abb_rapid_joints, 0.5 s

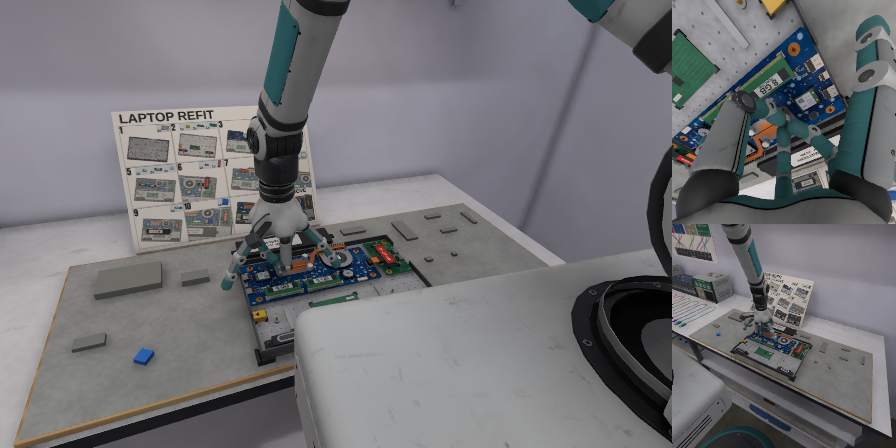R joints -18 51 99 0 30 13, 570 162 53, -1 0 -100, 100 8 -1, 7, tips 0 -10 133, 102 -33 138, 7 10 132, -7 9 132, -102 -33 138. Torso joints 778. Base. Camera -2 248 501, 81 -27 -52, -29 -96 5
MoveAbsJ [-17.5,51.1,98.9,0.1,30.3,13.1], vmax, fine, tool0;
g_MoveTo 6.5;
Set_thumb [0.0,-9.9,132.5];
Set_index [102.0,-32.8,137.8];
Set_middle [7.5,9.5,132.0];
Set_ring [-7.2,9.3,132.4];
Set_little [-101.9,-33.1,137.8];
Set_torso [778.3];
Set_base [0.0,0.0,0.0];

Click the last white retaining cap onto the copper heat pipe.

MoveAbsJ [-17.4,51.1,99.1,0.3,30.1,12.7], vmax, fine, tool0;
g_MoveTo 3.3;
Set_thumb [0.0,-8.7,131.1];
Set_index [102.2,-33.1,137.6];
Set_middle [5.4,8.8,131.0];
Set_ring [-5.2,7.4,129.4];
Set_little [-102.0,-33.1,137.7];
Set_base [0.0,-0.1,0.0];
